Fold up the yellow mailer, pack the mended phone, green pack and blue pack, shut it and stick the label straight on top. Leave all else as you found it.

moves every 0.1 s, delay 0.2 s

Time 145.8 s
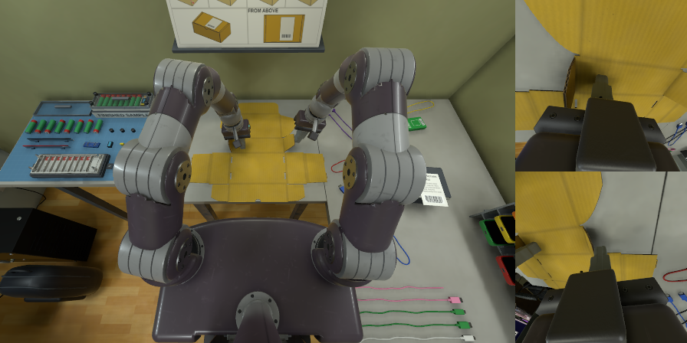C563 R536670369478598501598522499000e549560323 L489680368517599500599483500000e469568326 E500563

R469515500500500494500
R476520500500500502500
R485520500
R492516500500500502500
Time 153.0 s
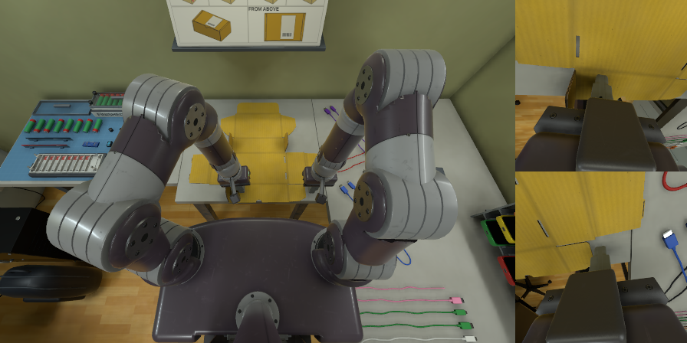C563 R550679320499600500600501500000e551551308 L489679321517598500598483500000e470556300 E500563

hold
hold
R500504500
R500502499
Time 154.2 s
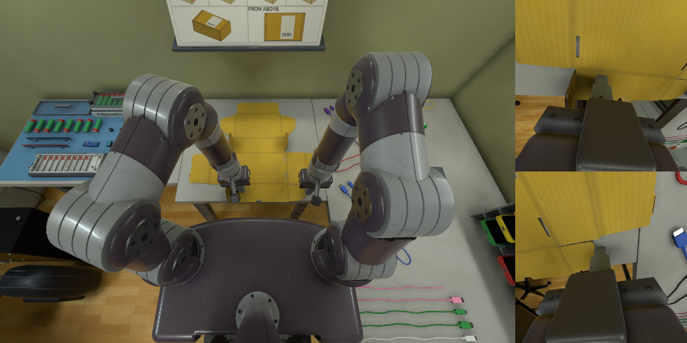C563 R547680319500600500600500500000e548553310 L489679321517599500599483500000e470556301 E500563

hold
hold
R497496501
R497491501
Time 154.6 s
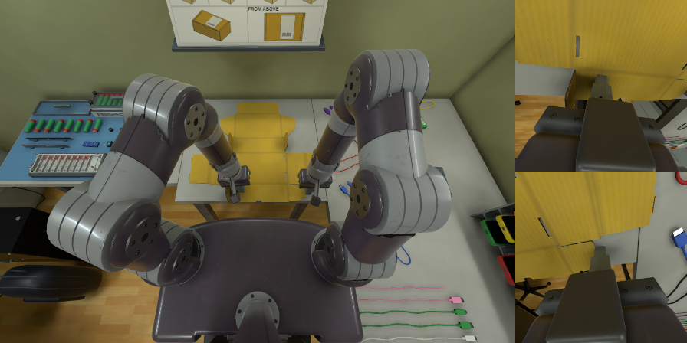C563 R547680319500600501600500500000e547553311 L489679321517599500599483500000e470556301 E500563

R496487501500500506500
R495486501499500511500
R492485500500500514500
R486482500500500517500 L500505499
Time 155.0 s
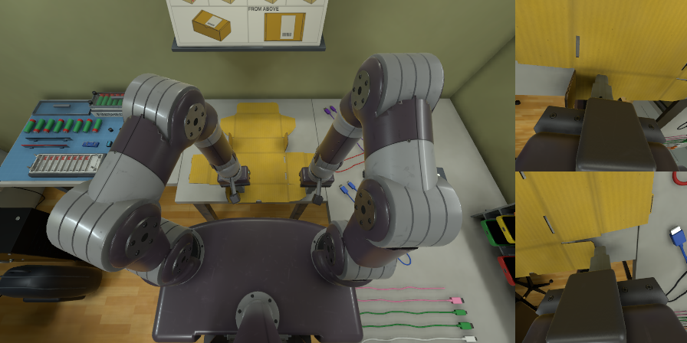C563 R547676320493600500600507500000e550551301 L489679321517599500599483500000e470556301 E500563

R480482501500500517500e507495483
R473486501500500507500e493492494
R469492501500500495500
R466499500500500488500
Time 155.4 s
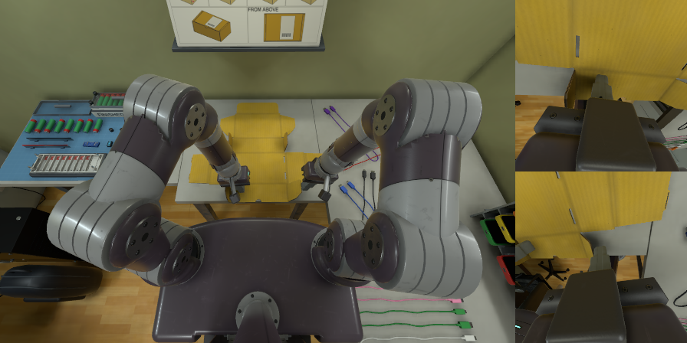C563 R541670320475597500597525499000e553551293 L489679322517599501599483500000e470557301 E500563

R465507500500500488500
R468516501500500495500
R475521501500500503500
R486519501
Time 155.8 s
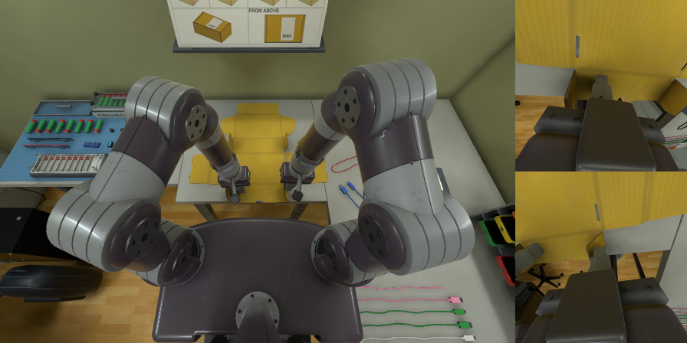C563 R526673320490599500599510500000e538549299 L489680321517598500598483500000e471557301 E500563

R493514501
R497508501
R499500501
R502491500500500500500
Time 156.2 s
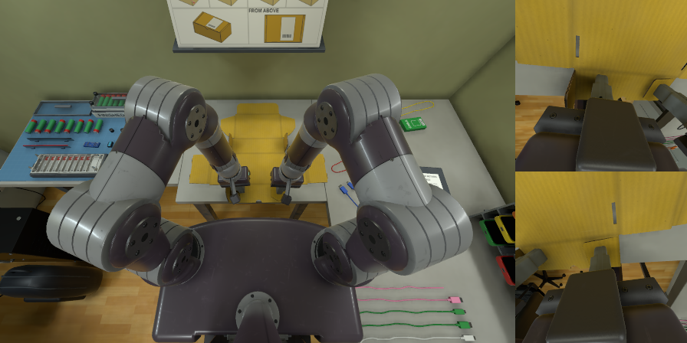C563 R522679320487599500599513500000e536556300 L489680321517598500598483500000e471557301 E500563

R505480500500500498500
R512470500500500495500
R517466500500500493500 L501503499
R517472500500501494500 L502496498
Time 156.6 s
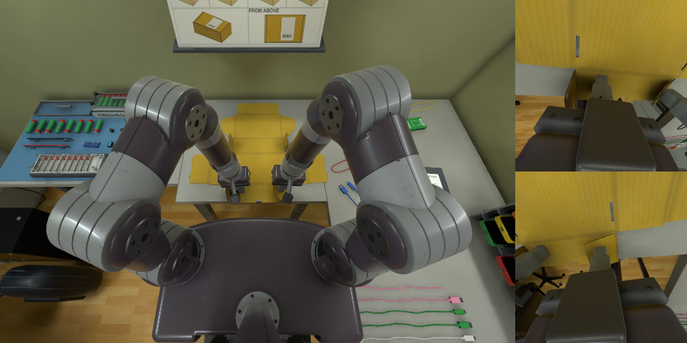C563 R524672320490599500599510500000e537548299 L489680321517598500598483500000e471557301 E500563

R513482500500501495500 L505487497
R508490499500500497500 L508474497
L508468496
L506473496
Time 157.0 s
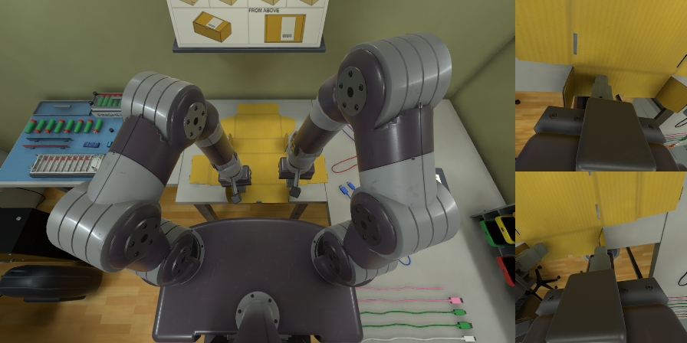C563 R529663320496600501600504499000e539540296 L490676320517599500599483500000e471555300 E500563

L504482497
L502491499
L501497499
hold
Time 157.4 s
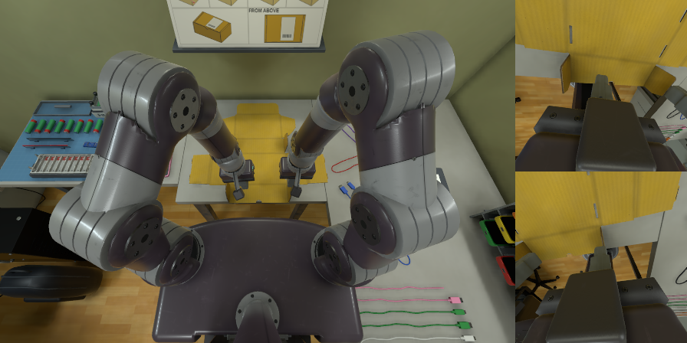C563 R529663320496600500600504500000e539540296 L493666319517598500598483500000e471545296 E500563

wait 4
L499500500
hold
hold
R500500497499500500500 L501500501501503500540
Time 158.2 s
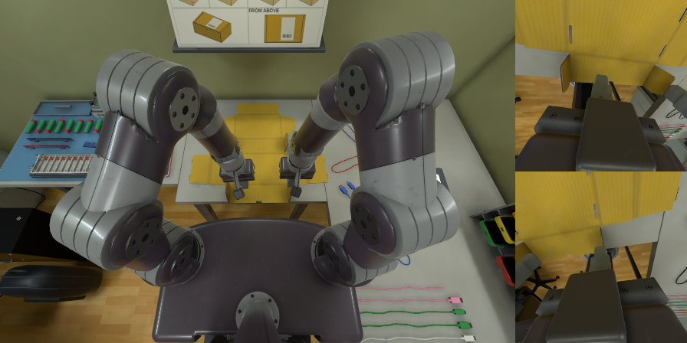C563 R529663320496600500600504499000e539540296 L493666319517598500598483500000e471545296 E500563

R500499488494500499500 L505500507504515499540
R501498477488500499500e497500506 L509501514507527497540
R502499466481499498500 L512501519510535497534
R502503461478499498500 L513502520511538497500
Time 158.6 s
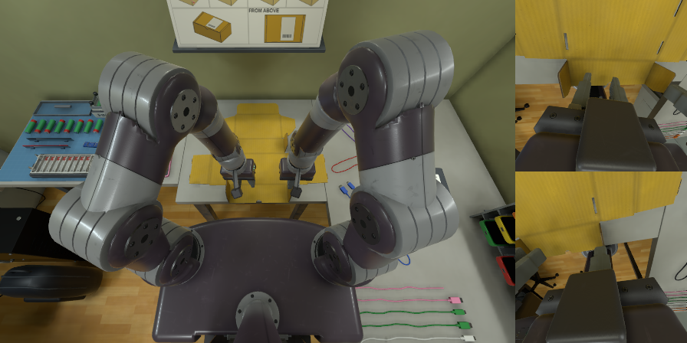C563 R530662315497600492600503499000e538539297 L495667323519598501596481479045e471547296 E500563

R501515472485500498500 L513502520511539496500
R501526486 L512501520511539496500
R500527495499500500500 L512501520511539497500
R500521498 L513501520511539497500
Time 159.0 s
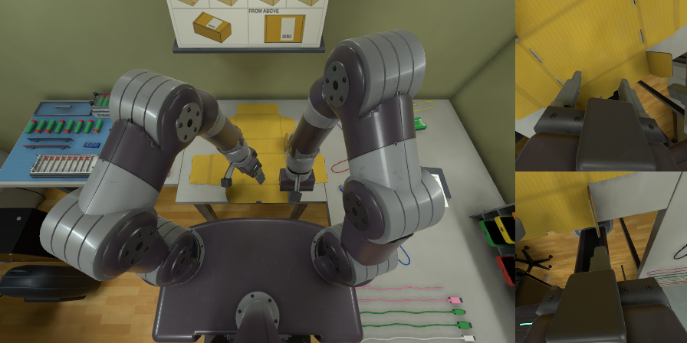C563 R530667304500596471600500499000e536543303 L499668330525597503572483433070e471551296 E500563

R500511499 L513502518510539496500
R500503499 L511503516510537496500
L508509513508527497500
L506515509506517499500
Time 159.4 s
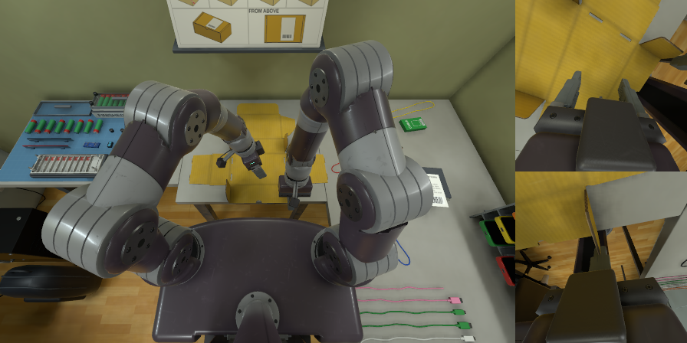C563 R530675303500596471600500499000e534550309 L505669339533594500516495401070e471560300 E500563

L504520504503508500500
L501521501
L500515499
L499509499
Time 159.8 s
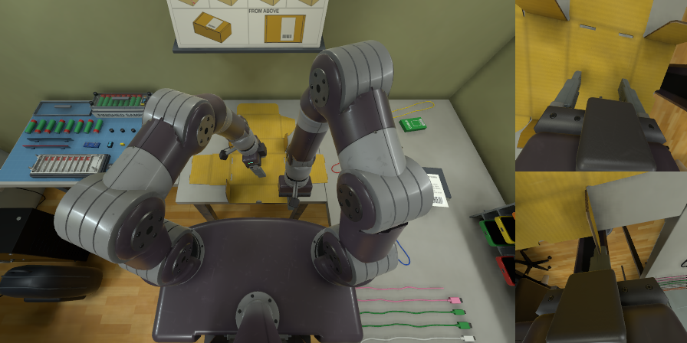C563 R530674303500596471600500499000e534550309 L507676342534594499500499400070e472565303 E500563

L500506499501500499500
R500500500 L500508499
R500500506
R500498512
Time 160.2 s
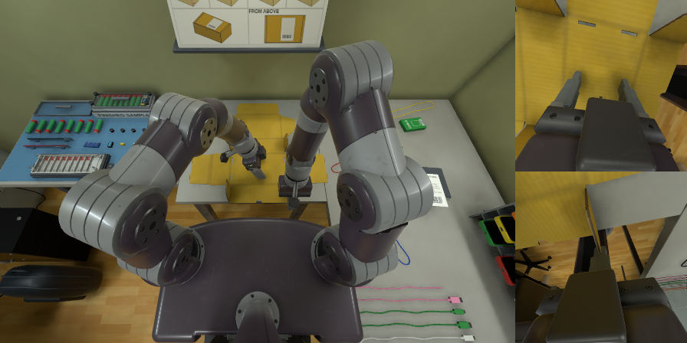C563 R530674303500596471600500499000e534550310 L507679343535594500500500400070e472569306 E500563

R500493513
R500488510
R500485513
R500484515
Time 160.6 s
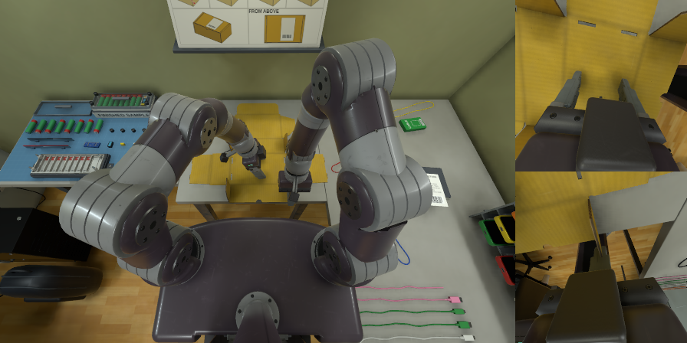C563 R530672308500596471600500499000e535549310 L507679343535594500500500400070e472569306 E500563

R500484520
R500485524 L500509498
R499489527
R499494530
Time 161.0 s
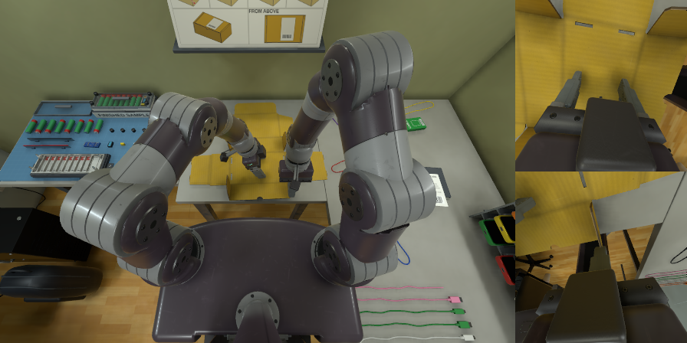C563 R530666313500595470600500499000e537546308 L507679344535594500500500400069e472569306 E500563

R499500532
R499505532
R499511525
R500513517
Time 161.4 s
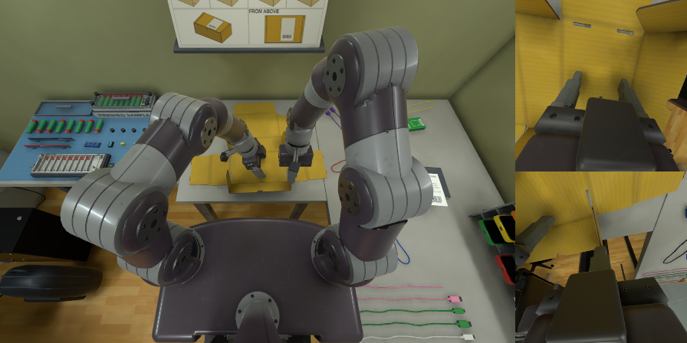C563 R530661324500595470600500499000e538545310 L507679344535594500500500400069e472569307 E500563

R501505511504500500500
R502495511508500500500
R501489526514500500500
R501489542519500500500
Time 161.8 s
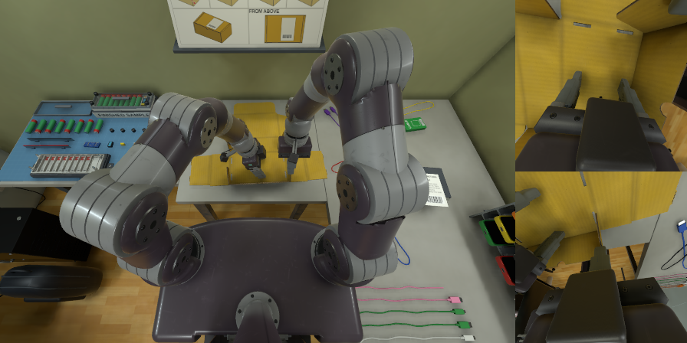C563 R530661331500597474600500499000e538547311 L507679343535594500500500400069e472569306 E500563

R502493552521500500500
R502496557521500500500
R500500558519500500500
R499504557515500500500
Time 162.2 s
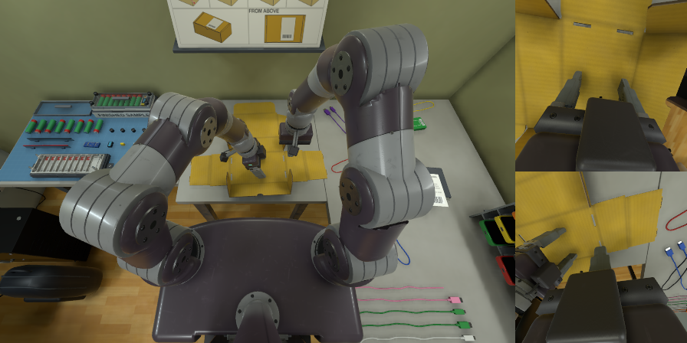C563 R531658352500600504600500499000e540544309 L507679343535594500500500400069e472569306 E500563

R498508556512500499500
R497511553510500499500
R497518541507500500500
R498525527505500500500
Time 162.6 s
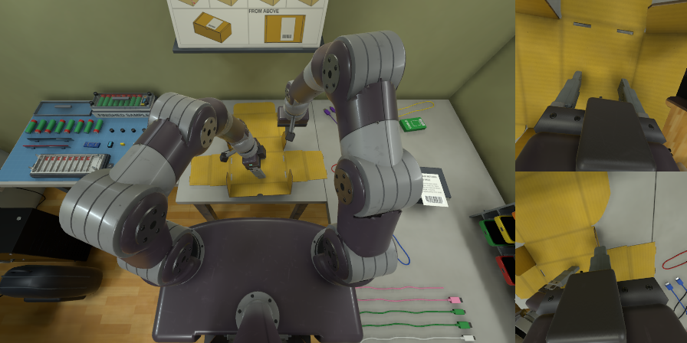C563 R530660373500598521600500499000e539550315 L507679343535594500500500400069e472569305 E500563

R499526514
R499523505
R500514501
hold
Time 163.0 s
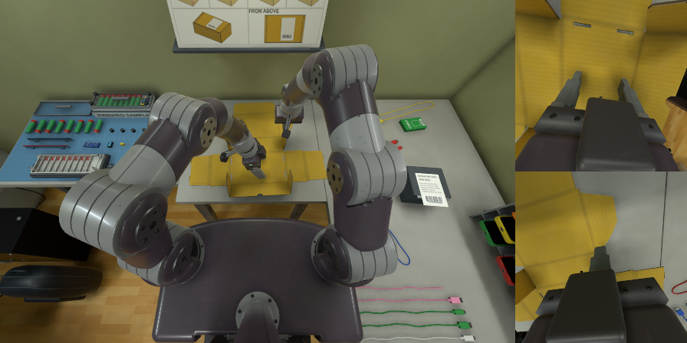C563 R529671383500597526600500499000e538562324 L507679343535594500500500400069e472569305 E500563

hold
hold
hold
hold
R500500500
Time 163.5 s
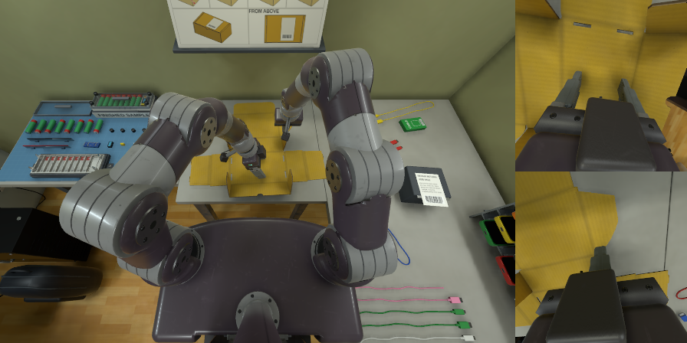C563 R529673383500597526600500499000e538563325 L507679343535594500500500400069e472569305 E500563

R500500501
hold
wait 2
R499489500500498500500
R499476498500497500500
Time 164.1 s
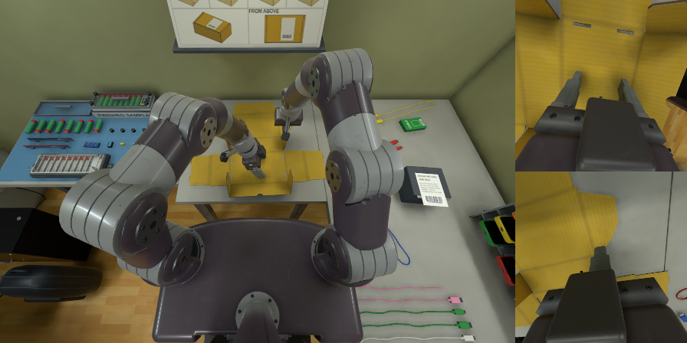C563 R529673383500597526600500499000e538563325 L507679343535594500500500400069e472569305 E500563

R499465491498496500500
R500462480496496500500
R501473463491497500500
R503489449485499500500
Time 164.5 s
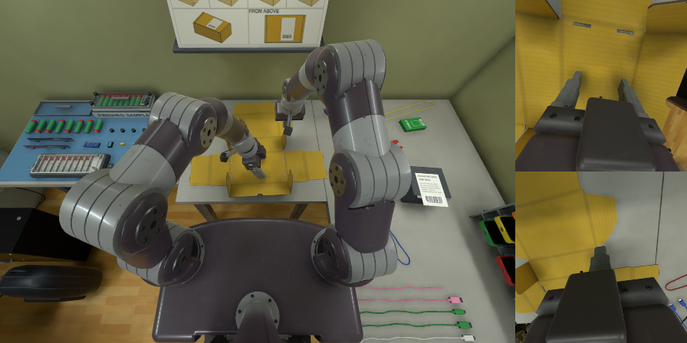C563 R529662381499597525600500504000e538557321 L507679343535594500500500400069e472569306 E500563

R504498443483500499500
R505499441484500499500
R505499440484500499500
R504499440483500499500
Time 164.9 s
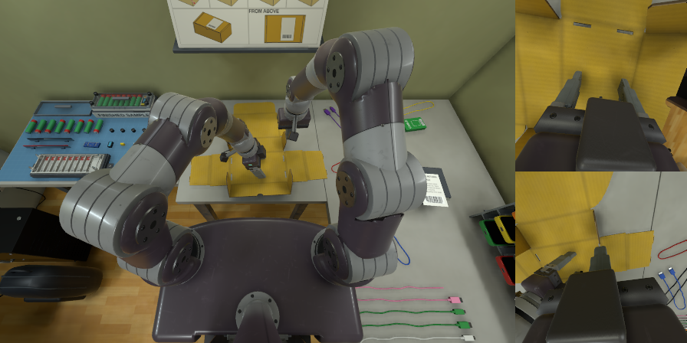C563 R530657357500600504600500506000e540546311 L507679343535594500500500400069e472569306 E500563

R504499441483500499500
R503499441484500499500
R501500441486500499500
R500502445489500500500
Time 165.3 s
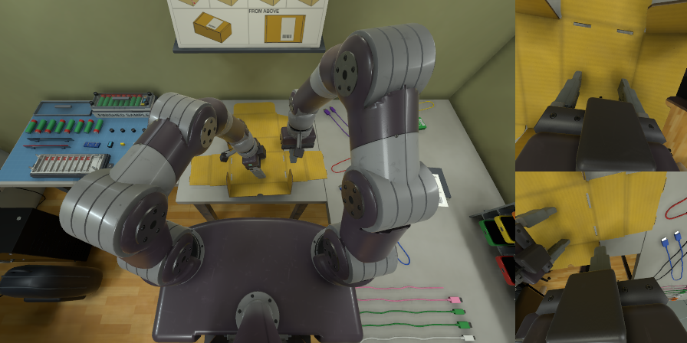C563 R532656335501599484600500506000e540543306 L507679343535594500500500400069e472569306 E500563

R500513456493501500500
R501523470
R501526481498500500500
R501522488
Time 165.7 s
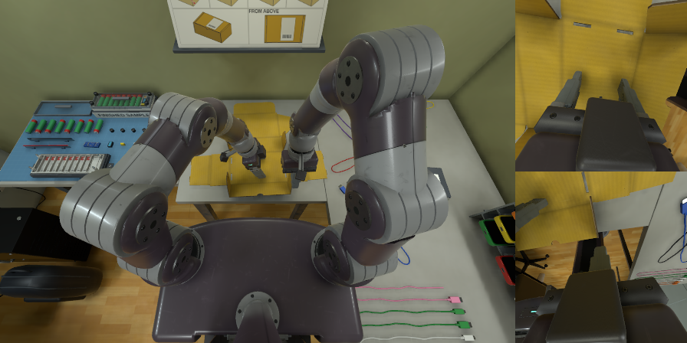C563 R532660315502596472600500505000e539541302 L507679343535594500500500400069e472569306 E500563

R500514498
R499507508
R499500513
R499495514
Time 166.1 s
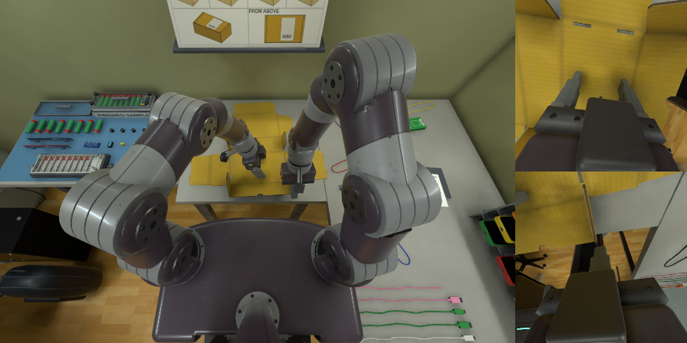C563 R532668312501596471600500506000e537547308 L507679343535594500500500400069e472569306 E500563

R499491515
R499491519
R499494522
R498496526
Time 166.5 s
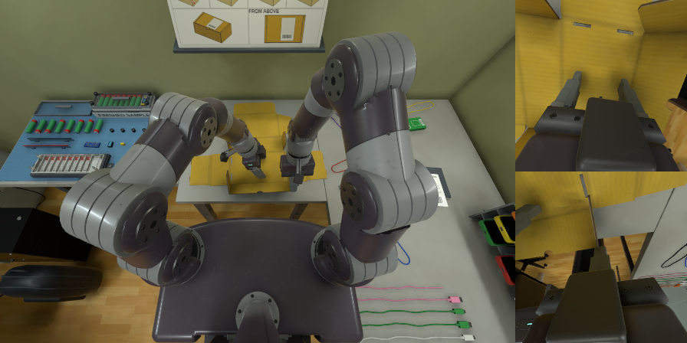C563 R532665317501595470600500505000e538546308 L507679344535594500500500400069e472569306 E500563

R498500527
R498504526
R499507520
R499506514501500500500
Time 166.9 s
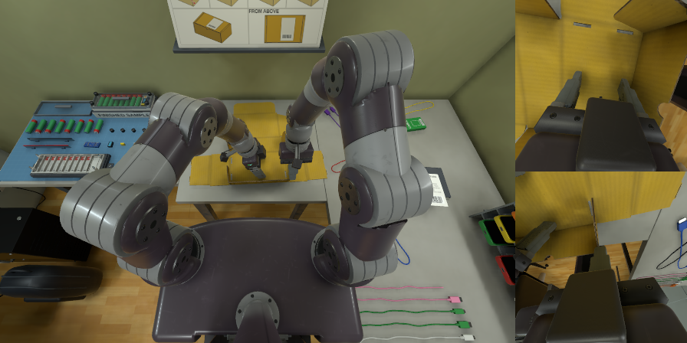C563 R531663328501596470600500506000e538548312 L507679343535594500500500400069e472569306 E500563

R499497511504500500500
R499487514509500500500
R499485528514500501500
R499488541518500501500
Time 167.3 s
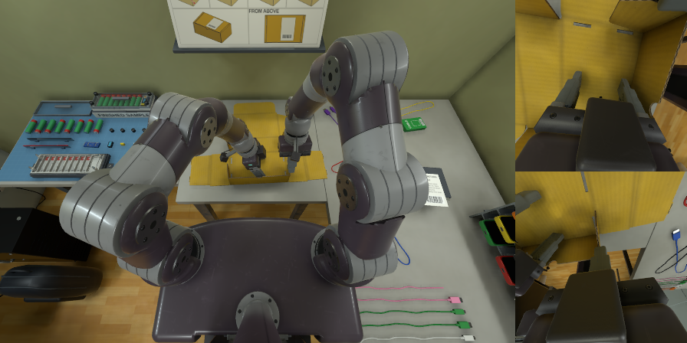C563 R531661334501597476600500506000e539547311 L507679343535594500500500400069e472569306 E500563

R499493552521500501500
R498497557522500501500
R497501558519500501500
R496503558515500501500
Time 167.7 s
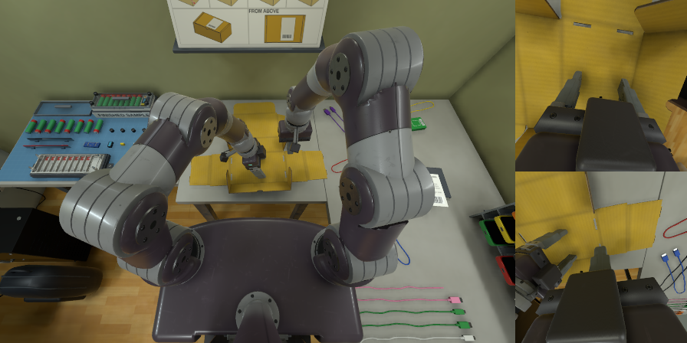C563 R530658354500600504600500506000e540546310 L507679343535594500500500400069e472569306 E500563

R494507556512500500500
R494511553510500500500
R495519541507500500500
R497526527505500500500
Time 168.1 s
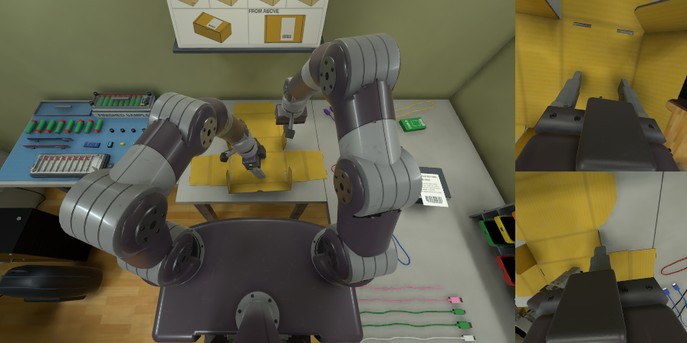C563 R528661378499598522600500506000e538554318 L507679343535594500500500400069e472569305 E500563

R498527514
R499522505
R500513500
hold
